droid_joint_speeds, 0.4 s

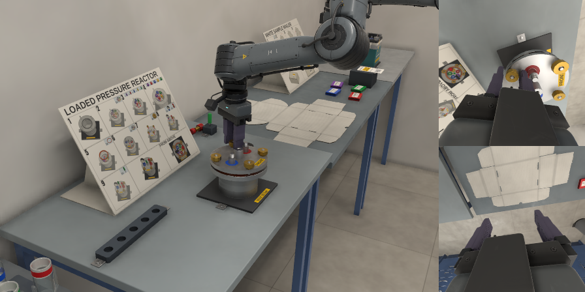R joints -40 12 -7 138 32 -98 -18, 200 -270 1099, 0 0 -100, 0 -100 0, 94. L joints -13 29 -5 94 -66 -61 -44, 293 323 942, 0 0 -100, -87 49 0, 36. Torso joints 727. Base. Camera -233 1426 1510, 41 -80 -43, -89 -46 1

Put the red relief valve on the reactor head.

[0.00, 0.01, 0.00, 0.01, 0.00, -0.01, 0.01, 0.00, -0.10, -0.70, 0.77, 0.14, -0.18, -0.55, 1.30, 0.62, -0.004, 0.000, 0.000, 0.000]
